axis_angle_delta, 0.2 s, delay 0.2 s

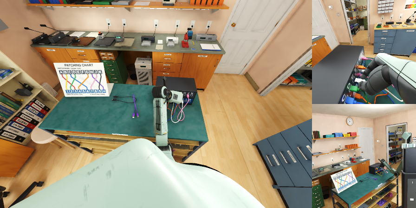R 469 462 1002, 29 54 -79, 77 -62 -14, 1, tips 20 42 149, 22 69 150, 9 54 76, -13 52 68. Base. Head 59 52. Camera 68 64 1606, 32 53 -79, 86 -51 0

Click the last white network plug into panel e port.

position: 0.5 -0.1 0.3; rotation: -0.48 0.39 0.78 5.5; gripper: 0.0; thumb: 0.4 0.9 -0.2; index: 0.1 -0.7 -0.2; middle: 0.0 0.0 0.0; ring: 0.0 0.0 -0.1
base: 0.0 0.0 0.0
